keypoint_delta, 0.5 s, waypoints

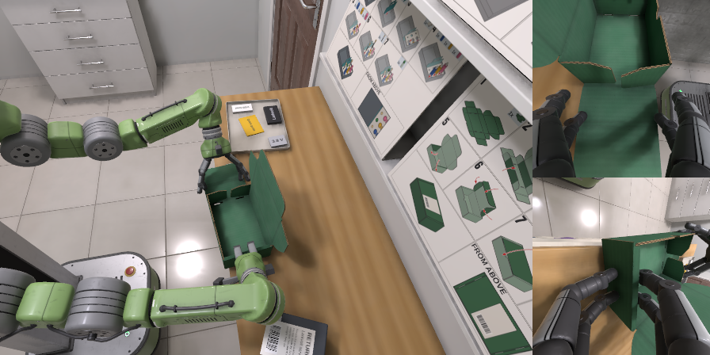R -25 815 321, -15 75 64, -23 -66 72, 10, tips 18 -12 145, 18 14 147, -18 16 147, -18 -11 145. L -108 825 574, 20 78 -59, -95 0 -31, 126, tips 18 79 145, 18 -79 144, -18 -60 147, -18 60 147. Base. Camera 862, 3 81 59, 100 -4 0

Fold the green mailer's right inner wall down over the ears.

R499504501497492508502505493t500503499i500490496m500488495r500505499 L468439487494512517494513517t500499500i500499499m500482497r500518497 B500500500
